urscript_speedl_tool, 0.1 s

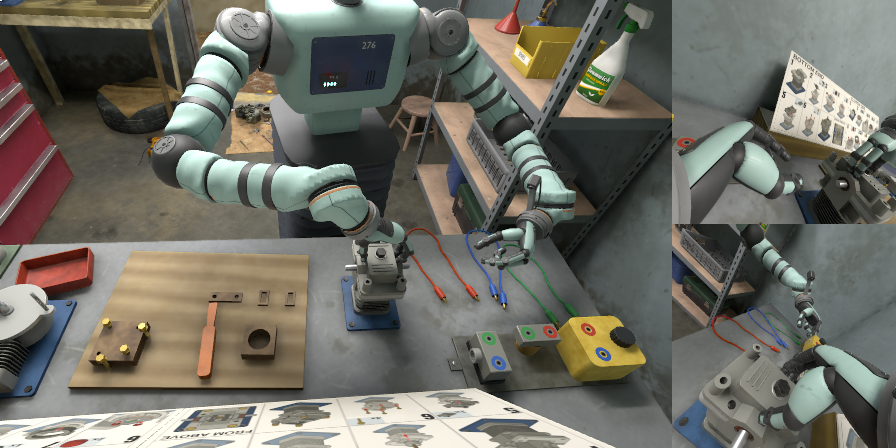R 115 519 421, 1 100 5, 100 -2 8, 45, tips 12 9 104, 18 67 105, 4 67 105. L 313 521 441, -96 26 -8, -9 0 100, 12, tips 13 -22 104, 13 -56 105, 5 -37 62. Base. Camera 678, 4 72 69, 100 -6 0

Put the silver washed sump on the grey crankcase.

speedl(in_tool([0.000, 0.000, 0.000, -0.01, 0.04, 0.02]), a=5) # right
rq_move(159) # right
set_thumb([0.000, 0.000, 0.000]) # right
set_index([0.000, 0.000, 0.000]) # right
set_middle([0.000, 0.000, 0.000]) # right
speedl(in_tool([-0.003, -0.003, -0.002, 0.00, 0.00, 0.00]), a=5) # left
rq_move(217) # left
set_thumb([0.000, 0.000, 0.000]) # left
set_index([0.000, 0.000, 0.000]) # left
set_middle([0.000, 0.000, 0.000]) # left
set_base([0.000, 0.000, 0.00])
